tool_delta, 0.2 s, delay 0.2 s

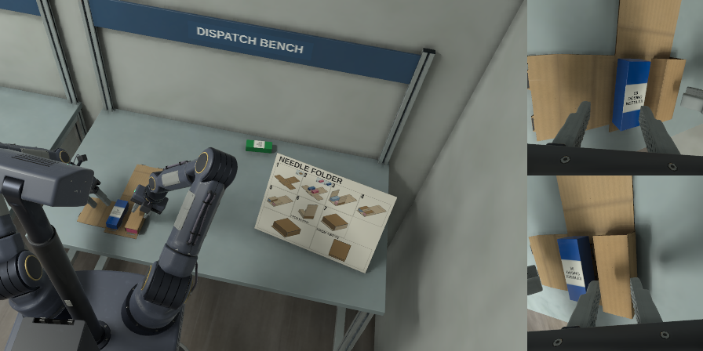R -318 1398 958, -43 90 8, 88 44 -17, 35. L -462 1396 985, 50 86 -10, 85 -51 -17, 56. Base. Camera 1462, 6 77 63, 100 -8 0

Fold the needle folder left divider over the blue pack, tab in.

R501512510525500500500 L500477490535499500525 B500500500
